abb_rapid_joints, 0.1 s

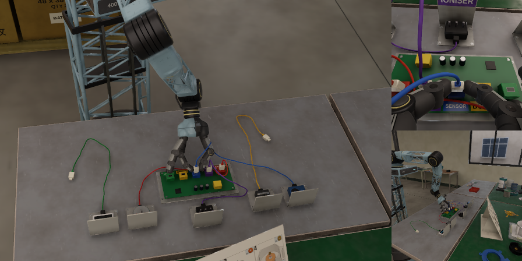R joints 11 86 25 119 23 -79 71, 638 56 59, 72 -24 -65, -31 -95 1, 12, tips 0 -18 175, 30 99 175, 0 17 177, -30 99 175. Torso joints 779. Camera 1680 -547 1569, -59 33 -74, 45 89 4
MoveAbsJ [11.4,85.7,24.7,118.7,22.8,-79.1,70.5], vmax, fine, tool0;
g_MoveTo 12.5;
Set_thumb [0.0,-18.4,174.7];
Set_index [30.3,98.8,174.5];
Set_middle [0.0,17.4,176.9];
Set_ring [-30.3,98.8,174.5];
Set_torso [778.8];

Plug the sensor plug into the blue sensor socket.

MoveAbsJ [11.3,86.3,24.4,117.8,22.6,-78.4,70.2], vmax, fine, tool0;
g_MoveTo 0.3;
Set_thumb [0.0,2.4,165.2];
Set_index [30.3,95.6,175.6];
Set_middle [0.0,-15.0,160.4];
Set_ring [-30.3,95.8,175.8];
